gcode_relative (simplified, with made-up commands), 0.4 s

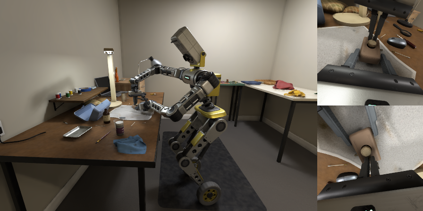R 493 -280 50, -1 0 -100, 94 34 0, 5. L 462 -219 32, 43 -84 -34, -89 -45 0, 60. Base. Camera 550 1095 424, -19 -94 -28, -98 20 0

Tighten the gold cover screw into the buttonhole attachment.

T1 G91 G1 X-3.8 Y-0.2 Z-0.1 A0.2 B0.3 C-24.5 S20.4
T2 G91 G1 X0.0 Y0.0 Z0.0 A0.0 B0.0 C0.0 S44.6
